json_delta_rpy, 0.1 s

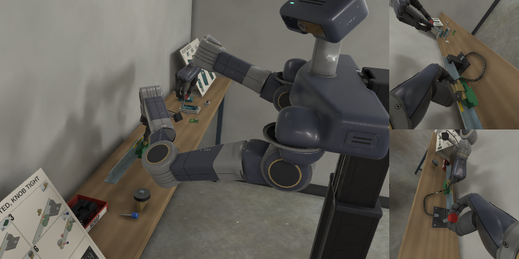R 498 -423 223, 17 0 -99, 41 91 7, 18, tips 15 29 124, 24 62 125, 5 63 125, -10 43 56, -22 41 51. L 568 -188 139, 34 2 -94, -2 100 1, 9, tips 15 -30 124, 15 -62 125, 7 -45 63, -10 -42 56, -22 -41 51. Base. Camera 133 860 721, 21 -87 -44, -96 -26 5

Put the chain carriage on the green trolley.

{"right": {"grip": 0.04}, "left": {"position": {"x": 2.2, "y": -0.7, "z": -2.6}, "grip": 0.00}}
